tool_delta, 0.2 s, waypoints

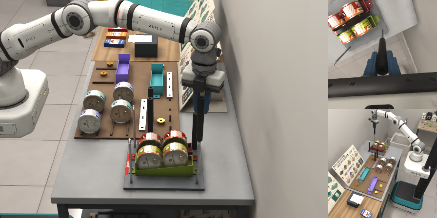R 115 742 1170, 0 100 0, 93 0 -38, 18. Base. Camera 1044, 0 54 84, 100 -1 0

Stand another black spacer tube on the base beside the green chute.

R500500505500500500494 B500500500
